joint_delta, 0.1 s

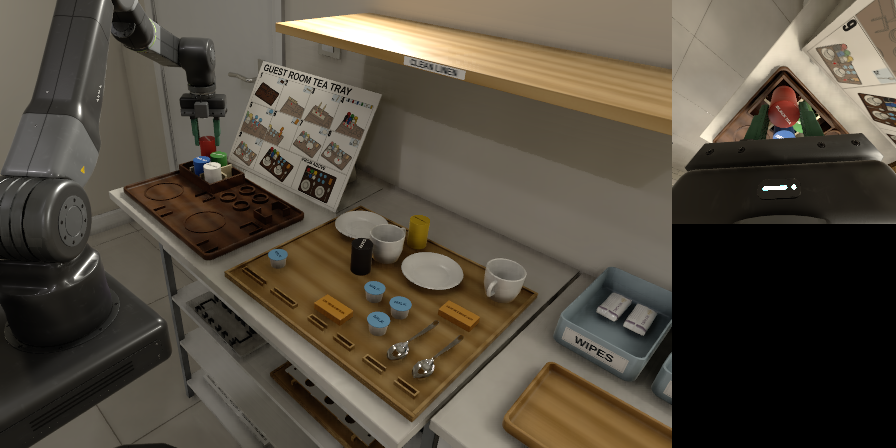R joints -38 56 57 0 67 -6, 605 345 955, -1 -1 -100, 70 -72 0, 41. Torso joints 508. Base. Camera -119 -700 1459, 66 54 -52, 65 -76 4

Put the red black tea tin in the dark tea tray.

R500515505500481499492 B500500500
